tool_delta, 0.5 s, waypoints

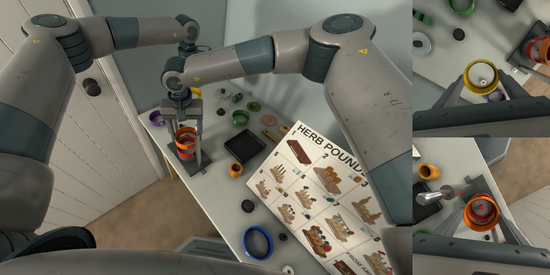R -74 498 388, 1 100 1, -100 0 1, 88. L -65 471 605, 0 100 0, -19 0 -98, 89. Base. Head 8 52. Camera 623, 0 79 61, 100 0 0

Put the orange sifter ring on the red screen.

R501501530500500500495 L500500500500500500495 B500500500
